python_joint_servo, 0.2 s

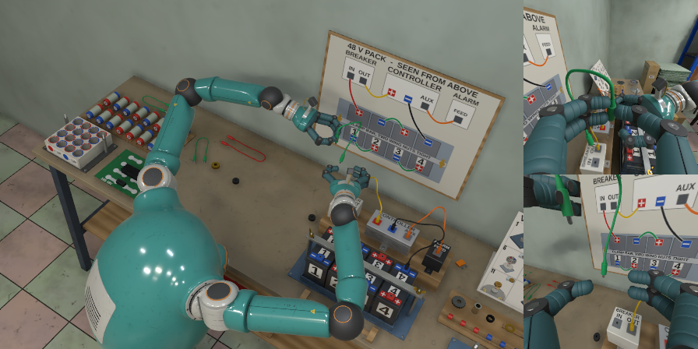R joints 112 72 -69 109 -106 21 -58, 598 -7 348, 59 79 -20, 80 -60 0, 43, tips 0 -31 130, 12 29 130, -12 29 130. L joints 129 77 -75 102 -68 28 -85, 580 39 444, 56 -79 -23, -82 -58 0, 4, tips 0 12 130, 12 -8 131, -12 -10 132. Torso joints 422. Base. Camera -250 -936 1603, 35 59 -73, 89 -46 5
right.servo_j([1.955, 1.255, -1.202, 1.906, -1.843, 0.361, -1.009])
right.gripper.move(0.043)
right.move_thumb(0.000, -0.031, 0.130)
right.move_index(0.012, 0.029, 0.130)
right.move_middle(-0.012, 0.029, 0.130)
left.servo_j([2.256, 1.348, -1.317, 1.783, -1.189, 0.487, -1.486])
left.gripper.move(0.004)
left.move_thumb(0.000, 0.012, 0.130)
left.move_index(0.012, -0.008, 0.131)
left.move_middle(-0.012, -0.010, 0.132)
torso.move(0.422)
base.move(0.000, 0.000, 0.000)

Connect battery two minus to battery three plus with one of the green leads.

right.servo_j([1.774, 1.145, -1.045, 1.939, -2.190, 0.446, -0.792])
right.gripper.move(0.042)
left.servo_j([2.256, 1.348, -1.321, 1.783, -1.185, 0.482, -1.490])
left.gripper.move(0.000)
left.move_thumb(0.000, -0.006, 0.117)
left.move_index(0.012, 0.007, 0.121)
left.move_middle(-0.012, 0.007, 0.121)
torso.move(0.423)
